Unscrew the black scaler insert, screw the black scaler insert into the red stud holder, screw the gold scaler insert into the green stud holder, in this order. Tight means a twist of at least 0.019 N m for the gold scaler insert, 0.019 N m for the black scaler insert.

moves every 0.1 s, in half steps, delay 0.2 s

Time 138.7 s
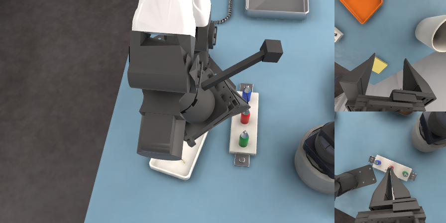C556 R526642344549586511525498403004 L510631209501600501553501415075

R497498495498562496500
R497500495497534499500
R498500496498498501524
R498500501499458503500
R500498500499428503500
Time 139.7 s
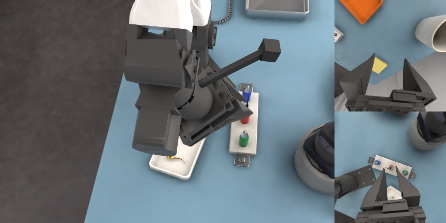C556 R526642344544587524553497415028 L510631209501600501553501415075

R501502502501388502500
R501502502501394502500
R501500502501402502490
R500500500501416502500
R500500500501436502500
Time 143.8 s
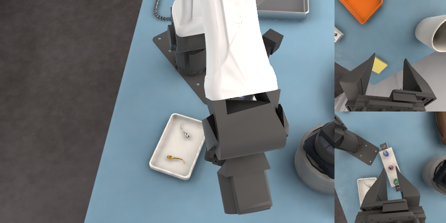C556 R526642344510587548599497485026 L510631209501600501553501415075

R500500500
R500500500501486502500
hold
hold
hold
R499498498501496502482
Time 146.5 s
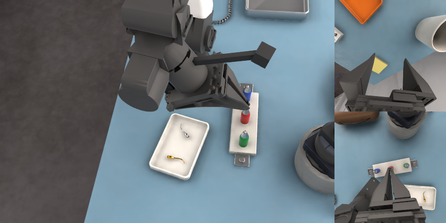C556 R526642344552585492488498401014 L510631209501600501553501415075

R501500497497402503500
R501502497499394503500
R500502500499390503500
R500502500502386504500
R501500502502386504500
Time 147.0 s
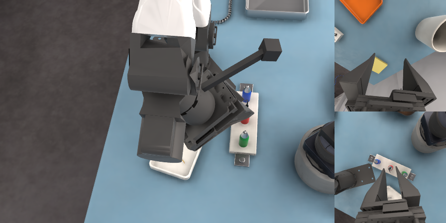C556 R526642344542587527559496420028 L510631209501600501553501415075

R503500501501392502500
R501500502501402502490
R500500500501414502500
R500500500501436502500
R500500500501466502500
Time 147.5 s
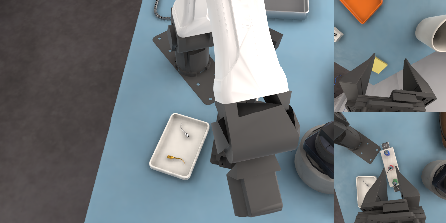C556 R526642344506587549600498492018 L510631209501600501553501415075

R500500500
hold
hold
hold
R498500496501496502482
hold
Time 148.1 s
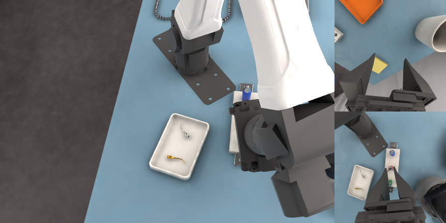C556 R527642344496587549599498512018 L510631209501600501553501415075

hold
hold
R499500498500514500500
R500500496500544500500
R500500496499574498500
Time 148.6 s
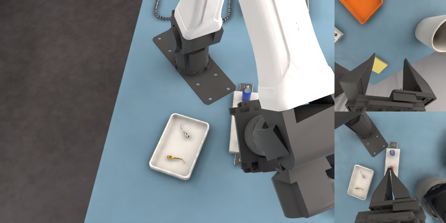C556 R526643344496587549599498510004 L510631209501600501553501415075

R500498496497592497500
R500498496497600497500
R499498494497606499500
R499498494497610499500
R497498493497612497500
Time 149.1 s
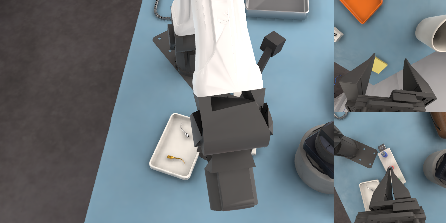C556 R526642344530586540582499443004 L510631209501600501553501415075

R497496493497610497500
R497496493497606497500
R497496493497596497500
R497496493497586497500
R497498493497564497500
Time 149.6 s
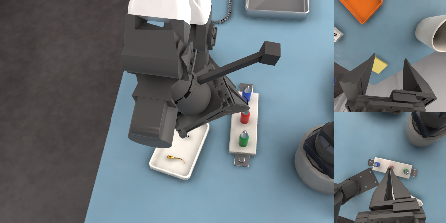C556 R526642344550586504511498401004 L510631209501600501553501415075

hold
R498498496497496499524
R500498500498460501500
R502498499499430503500
R500498496497410503500
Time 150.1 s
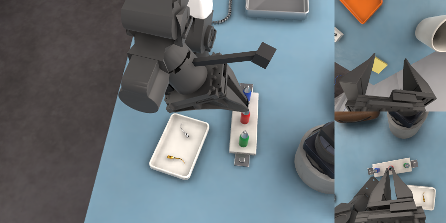C556 R526642344551586495494498400028 L510631209501600501553501415075

R500500496497402503500
R499502498499394503500
R500502500501388502500
R500500500501386502500
R501500502501388502500
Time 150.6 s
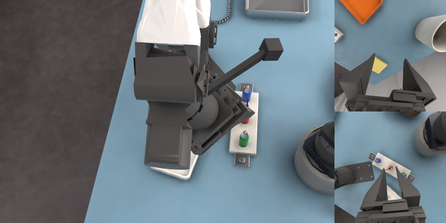C556 R526642344539587531566497425028 L510631209501600501553501415075

R501500502501394502500
R501502502501402502490
R502500499501414502500
R500500500501436502500
R500500500501464502500
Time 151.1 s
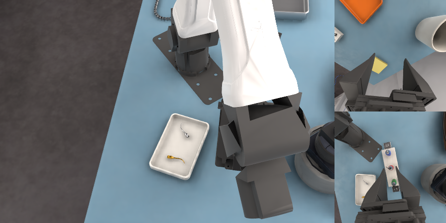C556 R526642344503587549600497498028 L510631209501600501553501415075

R500500500
hold
hold
hold
hold
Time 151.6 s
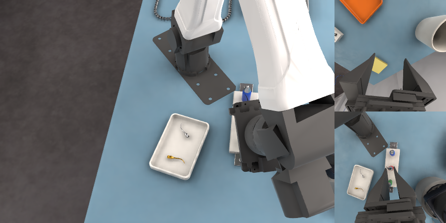C556 R527643344496587549599498513018 L510631209501600501553501415075

hold
R498498496501498502482
hold
R499500498
hold
R499500498500514500500
R498502496500544500500
R500502496500572500500
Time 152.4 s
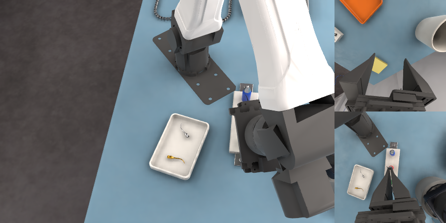C556 R526642344496587549599498512004 L510631209501600501553501415075

R500500496497592499500
R500500496497600499500
R499500494497608497500
R499500494497612497500
R497500495497614499500
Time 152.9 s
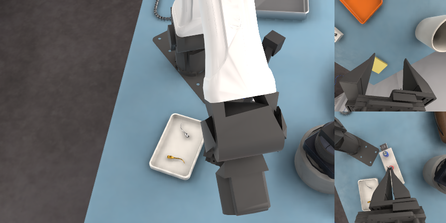C556 R526642344526586543587499451004 L510631209501600501553501415075

R497500493497612499500
R497498493497606497500
R497498493497596497500
R497498493497586497500
R497498493497564497500
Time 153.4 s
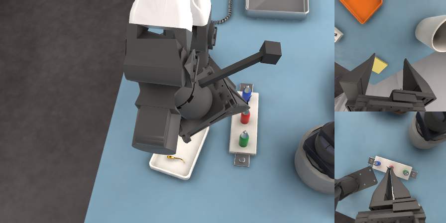C556 R526642344550586508518498402004 L510631209501600501553501415075

R497500495497534497500
R498500496497498499524
R499498498498460501500
R501498497497430503500
R500498496495410504500
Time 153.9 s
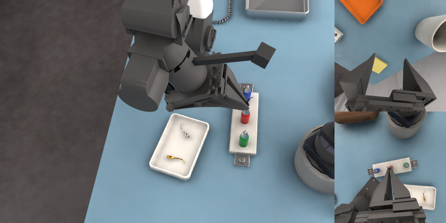C556 R526642344551585492488498401023 L510631209501600501553501415075

R500500496497400503500
R499502498499394503500
R500502500501390502500
R501502502502386504500
R503502501502388504500
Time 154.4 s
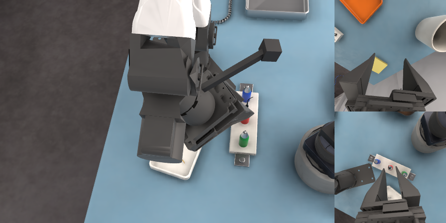C556 R526642343542587527559496420028 L510631209501600501553501415075

R502500499501392502500
R500500500501402502490
R500500500501414502500
R500500500501436502500
hold
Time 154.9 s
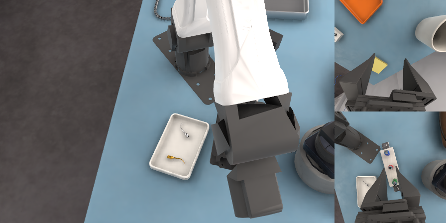C556 R526642344506587549600498492018 L510631209501600501553501415075

hold
hold
hold
R499498498501496502500
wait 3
R497500499500496500482
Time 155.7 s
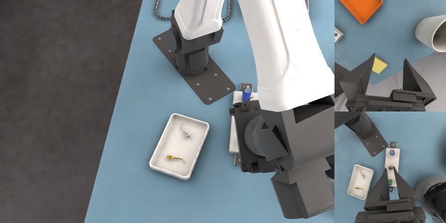C556 R527642344496587549599498512018 L510631209501600501553501415075

hold
hold
R499500498501498502500
R499500498501514502500
R499502498500544500500
R499502498499574498500
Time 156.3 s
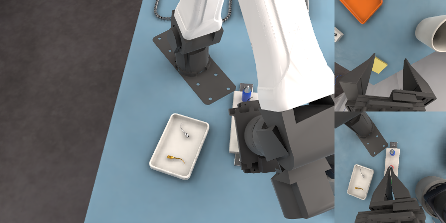C556 R526642344497587549599498510004 L510631209501600501553501415075

R499500498497592499500
R499500498497600499500
R500500496499606498500
R498500496498612496500
R497500495498614496500
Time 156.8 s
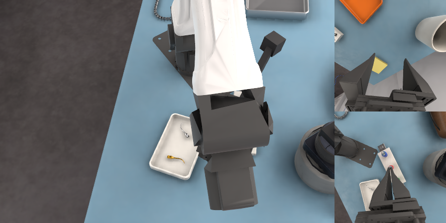C556 R526642344533587537576498436004 L510631209501600501553501415075

R497500495497610497500
R499500494498604496500
R499500494497596497500
R499500494497584497500
R499500494497564497500
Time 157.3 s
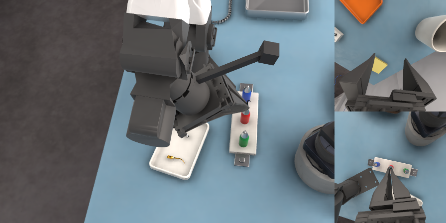C556 R525642344550586500503498400004 L510631209501600501553501415075

hold
R500500496499496498524
R502500499498460501500
R501500497496430502500
R500498496496410502500
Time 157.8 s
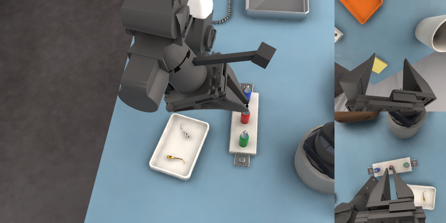C556 R526642344551586495493499400028 L510631209501600501553501415075

R499498494496402502500
R501500497499394503500
R500502500499388503500
R500502500502386504500
R500500500501390502500
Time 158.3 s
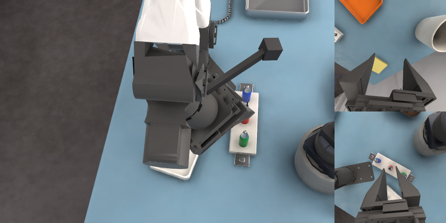C556 R526642344539587531567496426028 L510631209501600501553501415075

R503500501501394502500
R501500502501402502490
R501500502501414502500
R500500500501436502500
hold
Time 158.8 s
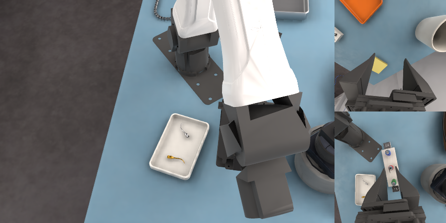C556 R526642344504587549600497498018 L510631209501600501553501415075

R499500498501486502500
hold
hold
hold
R499498498501498502482
hold
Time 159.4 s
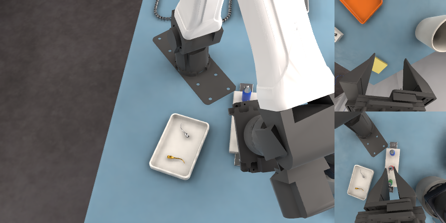C556 R526643344496587549599498512018 L510631209501600501553501415075

hold
hold
R499500498500514500500
R498500496500544500500
R501500497500574500500
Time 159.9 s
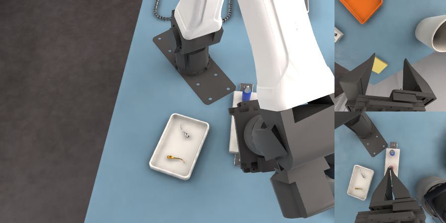C556 R526643344497587549599498511004 L510631209501600501553501415075

R500500496497592499500
R500500496497600499500
R497498495497606499500
R497498495497610499500
R497498495497614497500
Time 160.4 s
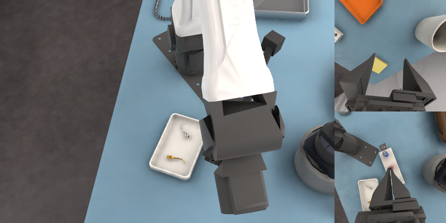C556 R526642344526587543587498450004 L510631209501600501553501415075

R497498495497610497500
R497498495498606496500
R497498495498596496500
R497498495497586497500
R497498495497564497500
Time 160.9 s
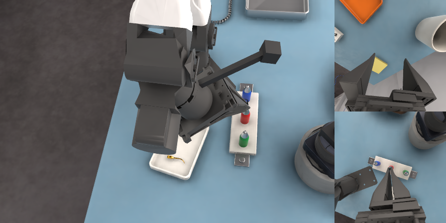C556 R526642344550586507517498402004 L510631209501600501553501415075

hold
R500498496499496498524
R502498499499460503500
R500498500499430503500
R499498498497412503500
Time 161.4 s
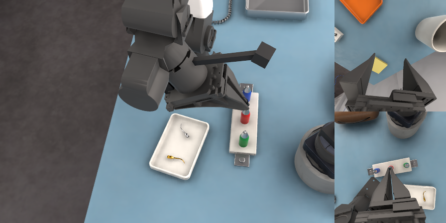C556 R526642344551585492489498401014 L510631209501600501553501415075

R498500496497402503500
R499500498499394503500
R499502498501388502500
R500502500501386502500
R500502500501388502500
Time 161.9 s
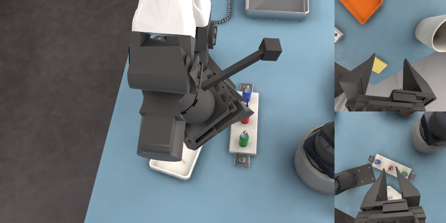C556 R526642344542586527559497420028 L510631209501600501553501415075

R501502502501394502500
R500502500501402502490
R500500500501414502500
R500500500501438502500
R500500500501466502500
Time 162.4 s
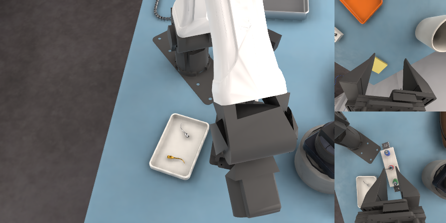C556 R526643344507587549600497492018 L510631209501600501553501415075

R500498500501486502500
hold
hold
hold
R498500496500496500482
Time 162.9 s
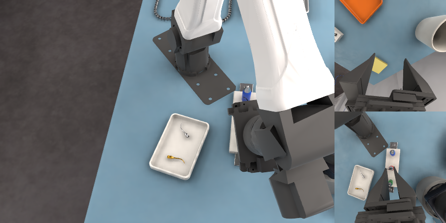C556 R526643344496587549599498512018 L510631209501600501553501415075

hold
hold
hold
R498500496499514503500
R498500496499546503500
R500500496498574501500
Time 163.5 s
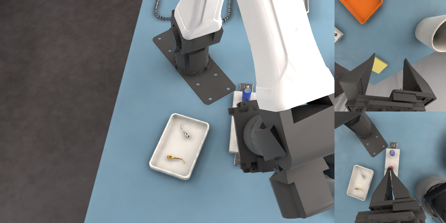C556 R526642344498587549600497510004 L510631209501600501553501415075

R499500494497592499500
R499500494497600499500
R497500495497606499500
R497500495497610499500
R497500493497612499500
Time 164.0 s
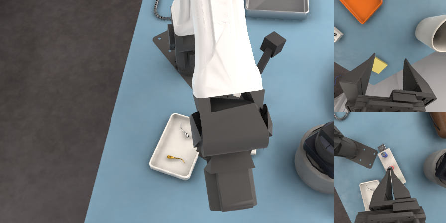C556 R526642344530586541582499442004 L510631209501600501553501415075

R497500493497610499500
R497500493495604498500
R497500493495596498500
R497500493497586497500
R497500493497564499500
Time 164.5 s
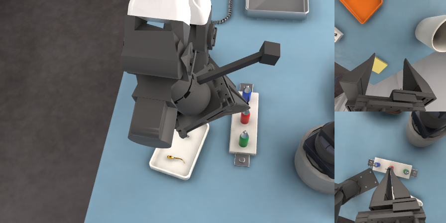C556 R526642344551586503510498401004 L510631209501600501553501415075

R497500495497534499500
R498500496497498499524
R499500498498458501500
R500498500497430503500
R498496496497410503500
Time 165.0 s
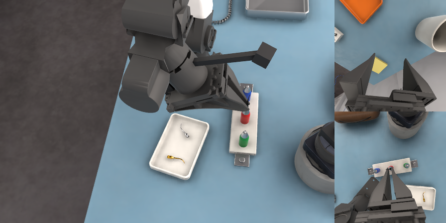C556 R526642344552586495493498400028 L510631209501600501553501415075

R498498496497400503500
R498502496499394503500
R502502499499388503500
R500502500501386502500
R501502502501388502500
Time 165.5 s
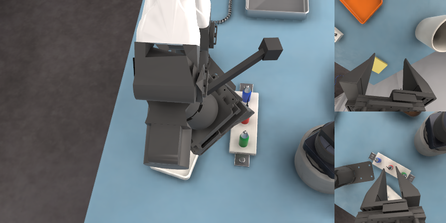C556 R526642344539587531567497426028 L510631209501600501553501415075

R501502502502396504500
R501500502502404504490
R500498500501414502500
R499498498501438502500
R499498498501466502500
